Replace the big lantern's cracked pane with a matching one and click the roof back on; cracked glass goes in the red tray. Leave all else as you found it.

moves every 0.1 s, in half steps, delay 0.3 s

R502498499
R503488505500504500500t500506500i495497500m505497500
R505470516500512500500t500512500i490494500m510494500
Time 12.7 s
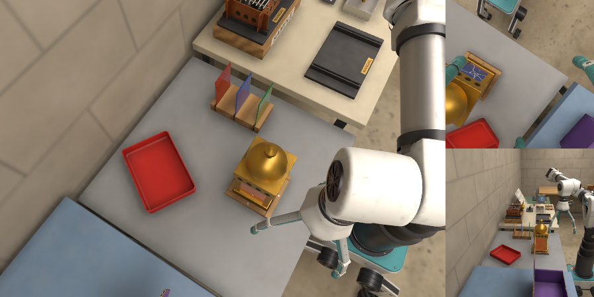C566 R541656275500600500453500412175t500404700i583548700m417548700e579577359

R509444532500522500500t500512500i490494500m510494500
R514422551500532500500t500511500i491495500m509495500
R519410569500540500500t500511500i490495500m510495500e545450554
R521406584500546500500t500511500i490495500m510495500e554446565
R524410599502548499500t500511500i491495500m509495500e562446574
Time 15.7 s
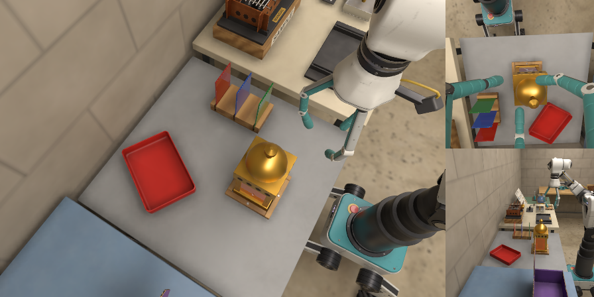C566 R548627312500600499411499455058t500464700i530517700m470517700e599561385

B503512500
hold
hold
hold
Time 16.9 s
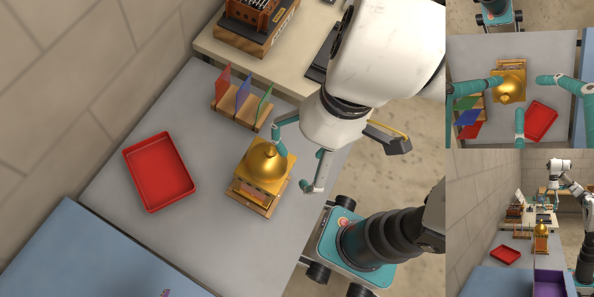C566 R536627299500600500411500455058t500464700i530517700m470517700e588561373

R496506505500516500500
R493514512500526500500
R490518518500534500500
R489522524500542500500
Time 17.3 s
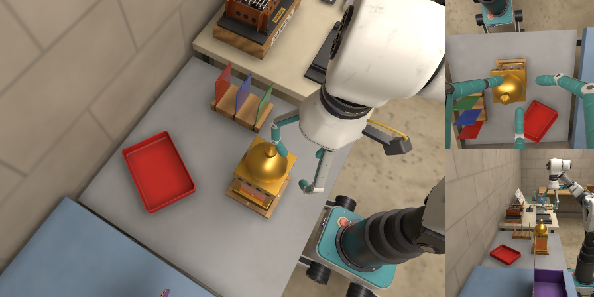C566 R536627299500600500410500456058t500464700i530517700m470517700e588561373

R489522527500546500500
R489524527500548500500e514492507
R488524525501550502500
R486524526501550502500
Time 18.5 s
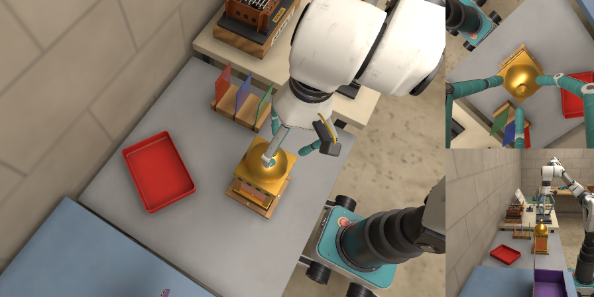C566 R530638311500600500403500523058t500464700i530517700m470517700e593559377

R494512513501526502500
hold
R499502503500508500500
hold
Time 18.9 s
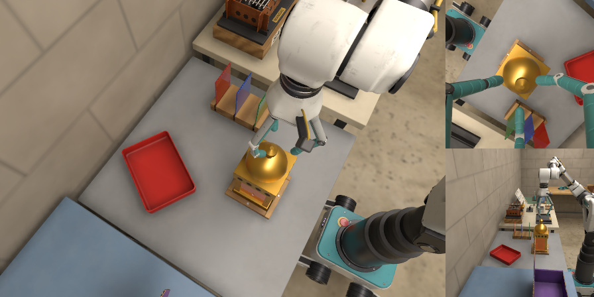C566 R528642315500600500411500545058t500464700i530517700m470517700e595558377

R501500497
hold
hold
hold
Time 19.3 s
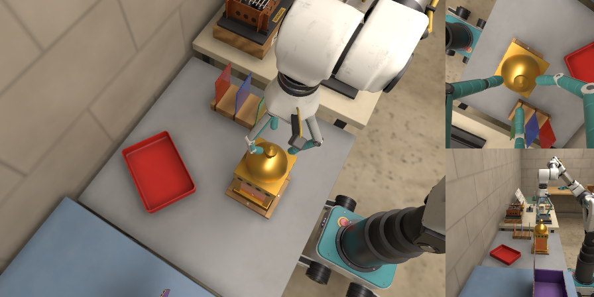C566 R527642316500600500414500551058t500464700i530517700m470517700e595558377

hold
hold
R501498494
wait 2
R498516497t500506500i495497500m505497500
R498534497t500512500i490495500m510494500
R498556497502500499500t500513500i489494500m511494500e484514501
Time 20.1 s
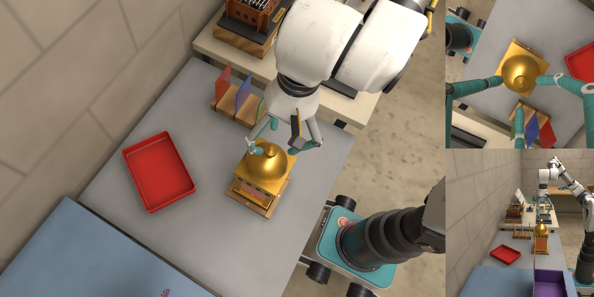C566 R527643316500600500414500551058t500464700i530517700m470517700e595558377

R498564497t500513500i489494500m511494500e481516500
R501562497t500512500i489494500m511494500e482516502
R501552497t500505499i495497499m505497499e486514504
R501534497t500509497i489494496m511494496
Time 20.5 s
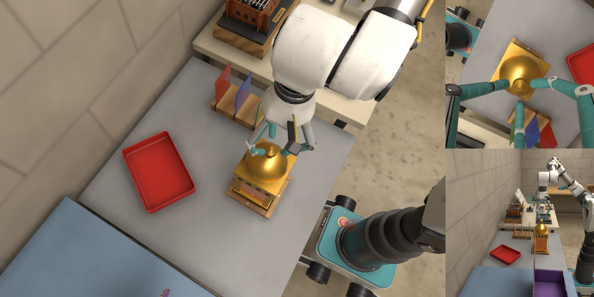C566 R527648316500600500414500551034t500477700i520512700m480512700e593559377

Rt500515494i482490492m519490492
Rt500515494i482490492m518490492
Rt500515495i483491494m517491494
Ri484491494
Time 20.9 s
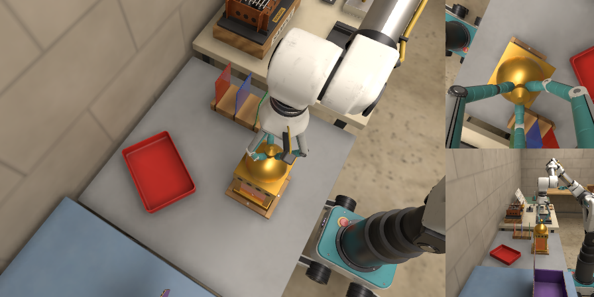C566 R527656316500600500414500551015t500486699i512507698m488507698e591561377

Rt500513496
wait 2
R499488498
R499478498
R499466498
R501454494
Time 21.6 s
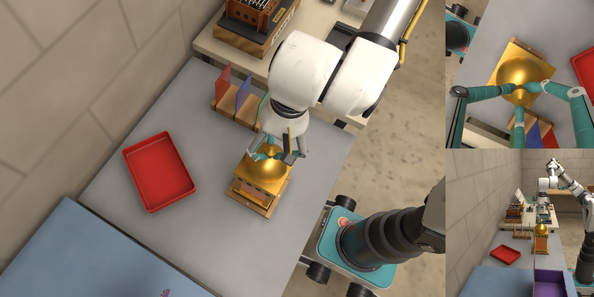C566 R527657316500600500414500551011t500488698i511506697m489506698e591561377

R502436492i483490493m517490493
R496422483
R478430455e490486459
R459450422501500502500e463492429
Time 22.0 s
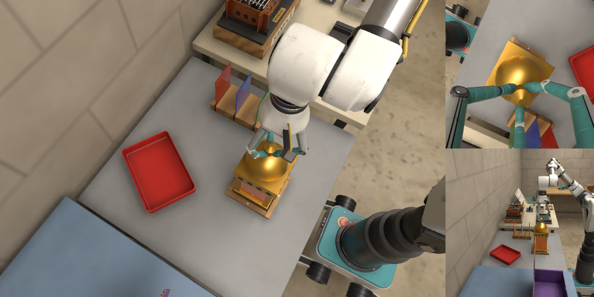C566 R527653316500600500414500551011t500489698i511506698m489506698e592560377

R442476392e442502404
R432498377502500503500e431514390
R431522373502500503500e427526388
R435542378503500505500e429536391
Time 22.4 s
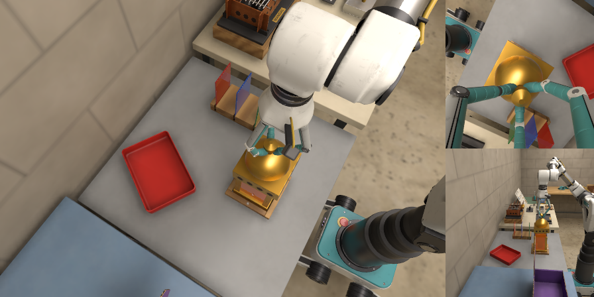C566 R524643311500600500414500551011t500489698i511506698m489506698e591558372

R443570394e434544407
R454596415502500506500e444546425
R470620443502500506500e451548451
R485634467502500506500e459546470
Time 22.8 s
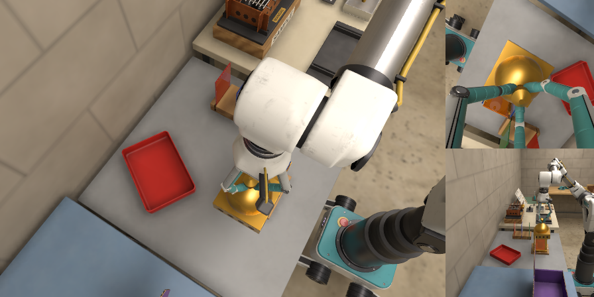C566 R513645293499600502414498551011t500489698i511506698m489506698e580561354

R496642483e462546479
R503642493501500504500
R503626498501500504500
R504606499501500504500e470544498
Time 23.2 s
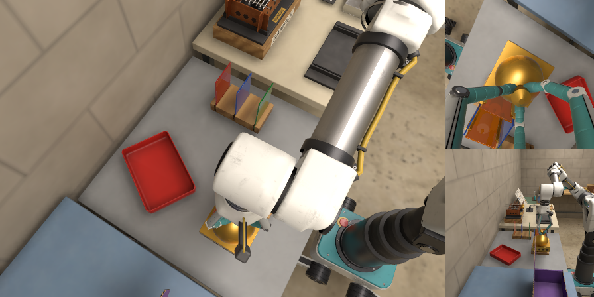C566 R507662282497600503414495551011t500489698i511506698m489506698e572568344

R504576499e472544509
R503554498e477540513
R502538499e482532509
R502528499
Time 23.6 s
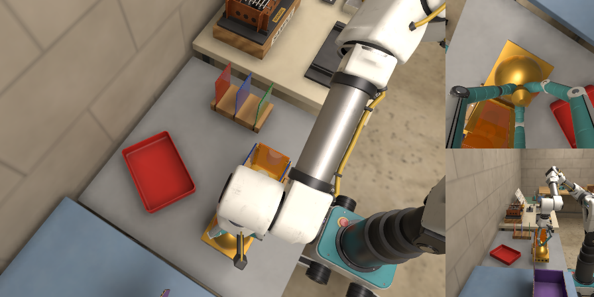C566 R507683281495600504414494551011t500489698i511506698m489506698e567574342

R502516499
hold
hold
hold
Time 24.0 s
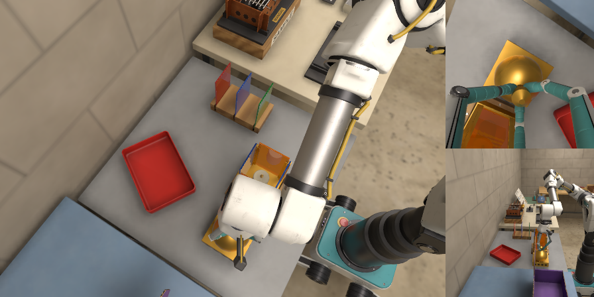C566 R507691281494600504414493551011t500489698i511506698m489506698e564579343

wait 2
Rt500506499i491495497m509495497
Rt500499500i499500500m500500501
R502494499i501500500m499500500
Rt500498500i501501500m499501500
R502492499i501501499m498501499
R502492499t500498500i502501500
R502492499t500489500i508505500m491505500
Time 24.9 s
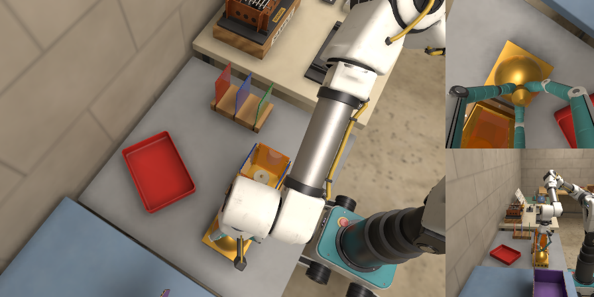C566 R507692281494600504414493551015t500487698i513507699m488507699e564580343

R502488499t500484501i513508501m487508501
R502474499t500488501m489507501
R502454499i504503501m496503501
R502430499i499500500
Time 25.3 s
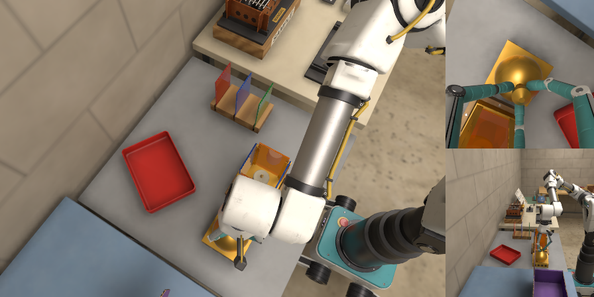C566 R507691281494600504414493551028t500480698i518510699m482510698e564580343

R507412503i498499500m501499500
R519396514498500497500e530458528
R536392534
R560412559497498495500
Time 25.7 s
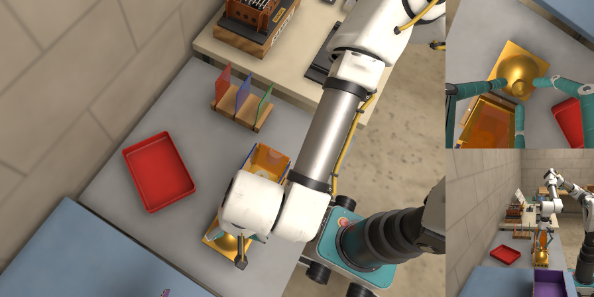C566 R507684281494600504414493551045t500471699i525515699m475515700e565578344

R582442578498498494500
R596472593498500494500e563462604
R601490599498500494500e569468606
R598500596497500495500e568474601
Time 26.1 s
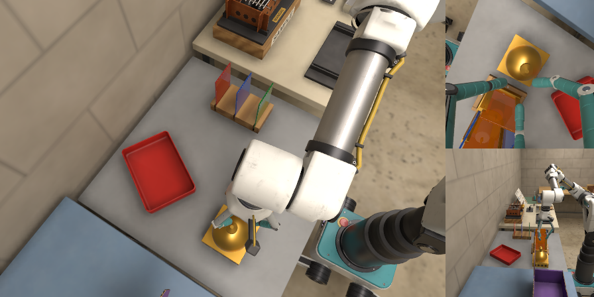C566 R513669287495600502414495551044t500471699i524515699m475514699e571570351

R593504587498500494500e566482593
R575504571e554490575
R556504549499500496500e538498554
R532502527e524500532
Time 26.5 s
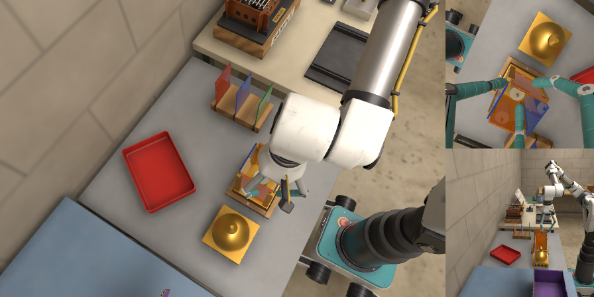C566 R528667302498600501414498551044t500471699i524515699m475514699e582564367

R517500511
hold
hold
hold
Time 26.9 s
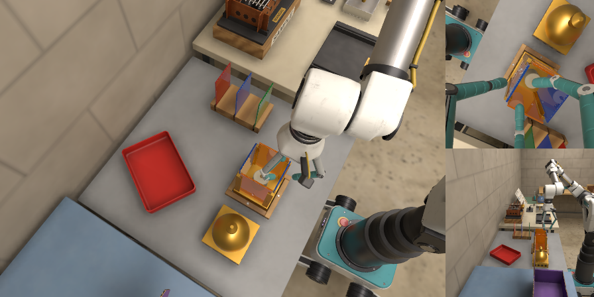C566 R536668310499600500414499551044t500471699i524515699m475514699e589562377

hold
R499514496t500504500i496497500m504498500
R501530494
R501546494t500504500m504498500
R501554497t500504500i496498500m504498500
R501550497t500504500i496498500m504498500
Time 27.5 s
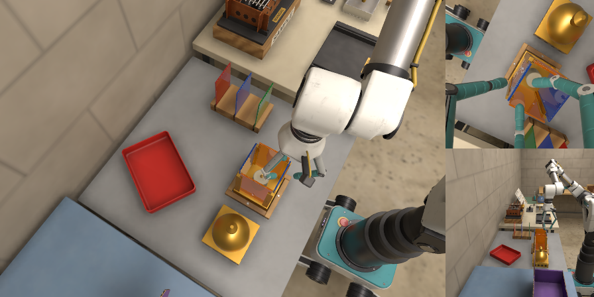C566 R537668311500600500414500551043t500472699i524514699m476514699e590562377

R501540497t500504500i496498500m504498500
R502526496t500504500i496498500m504498500
R502512496500500500500t500504500i496498500m504498500
Rt500504500i496498500m504497500
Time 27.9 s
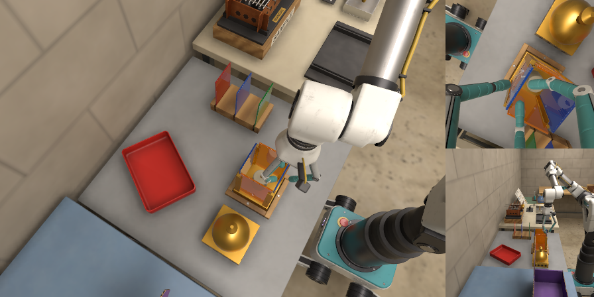C566 R537676310500600500414500551030t500478699i518511699m482511699e586565377

Rt500504500i496498500m504497500
Rt500504500i496498500m504497500
Rt500504500i496498500m504498500
Rt500504500i496498500m504498500
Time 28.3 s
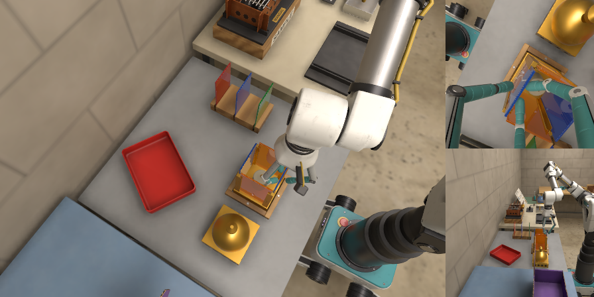C566 R537679310500600500414500551020t500483699i514508699m486508699e585566377

Rt500504500i496497500m504498500
Rt500504500i496497500m504497500
Rt500504500i496497500m499500500
Rt500499500i496497500
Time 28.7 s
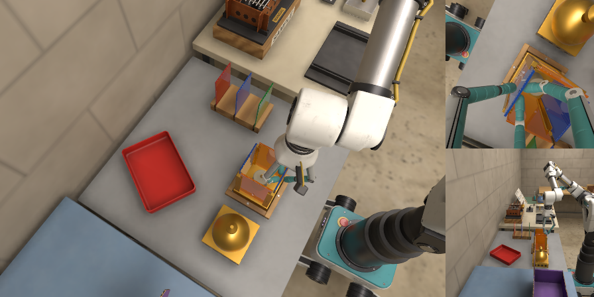C566 R537679310500600500414500551010t500488699i509506699m491506700e585566377

Rt500501499i499498499m502498499
Rt500506497i493494496m510493496
Rt500512496i487491493m516490494
Rt500515495i483489492m517489493
Rm515490493
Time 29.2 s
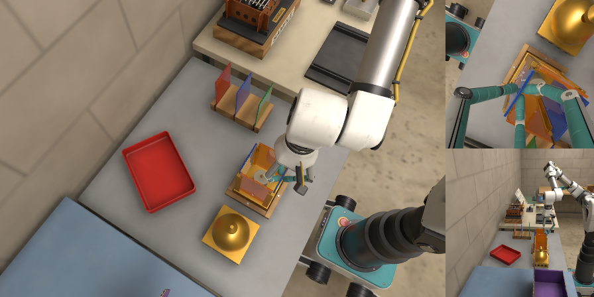C566 R537679310500600500414500551006t500490699i506505700m492506700e585566377

R501494497
R501476497i485489492
R501452497i485489493m514489493e518484505
R501420497e530474506
R501394497e538468506
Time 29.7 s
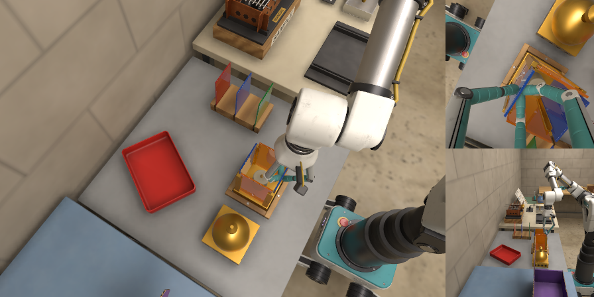C566 R537679310500600500414500551000t500492699i504504699m496504699e585566377

R501376497e540468507
R501366497e541468504
R501364497e539470501
R498366497e534470494
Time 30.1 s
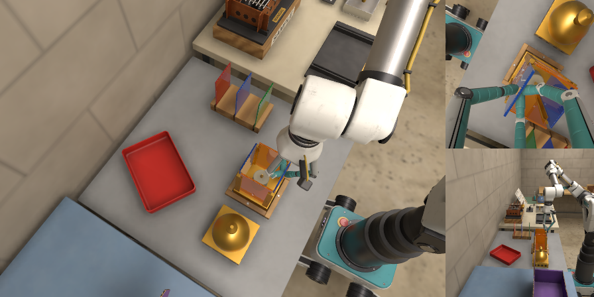C566 R537670310500600500414500551000t500492699i504504699m495504699e589563377

R475376502504504502500
R448392508508508509500
R413426516512512514500i486488493
R388456523515516519500e473496455
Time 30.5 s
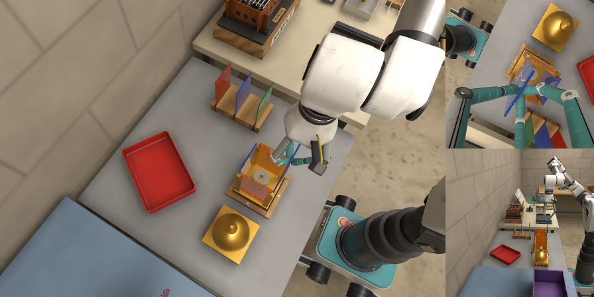C566 R536649310500600500414500551000t500492699i504504699m495504699e595558378

R376488526516516521500e463504450
R373512525517518522500e456510447
R379530524517516522500e448518450
R384544523519516521500e447524451
